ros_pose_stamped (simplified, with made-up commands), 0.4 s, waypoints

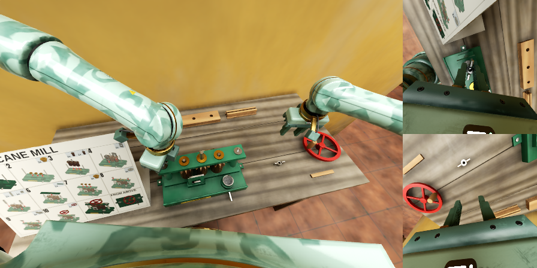R 480 -302 146, 13 0 -99, 0 100 0, 40. L 319 137 187, 9 19 -98, 97 -25 4, 17. Base. Camera 124 5 621, 57 4 -82, 6 -100 0
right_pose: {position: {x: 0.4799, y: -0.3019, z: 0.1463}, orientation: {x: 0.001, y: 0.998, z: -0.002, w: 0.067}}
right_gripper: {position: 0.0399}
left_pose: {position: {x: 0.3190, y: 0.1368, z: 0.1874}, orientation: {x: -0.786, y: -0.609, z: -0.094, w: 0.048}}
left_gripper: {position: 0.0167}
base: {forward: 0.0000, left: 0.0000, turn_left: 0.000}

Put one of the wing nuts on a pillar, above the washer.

right_pose: {position: {x: 0.4806, y: -0.3021, z: 0.1459}, orientation: {x: 0.001, y: 0.998, z: -0.002, w: 0.067}}
left_pose: {position: {x: 0.3210, y: 0.1354, z: 0.1860}, orientation: {x: -0.787, y: -0.609, z: -0.092, w: 0.047}}
left_gripper: {position: 0.0000}
base: {forward: 0.0001, left: -0.0002, turn_left: 0.000}
